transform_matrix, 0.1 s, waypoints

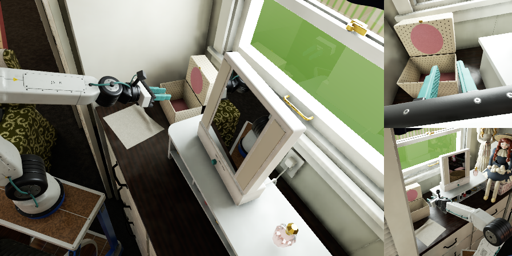R 619 -425 1254, 67 -66 -35, -69 -72 7, 33. Camera -75 -657 1895, 66 10 -75, 27 -96 11
matrix: 0.295 -0.686 0.665 0.619 -0.194 -0.725 -0.661 -0.425 0.936 0.066 -0.347 1.254; gripper: 0.033

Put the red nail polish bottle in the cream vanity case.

matrix: 0.285 -0.710 0.644 0.588 -0.232 -0.703 -0.672 -0.424 0.930 0.042 -0.366 1.248
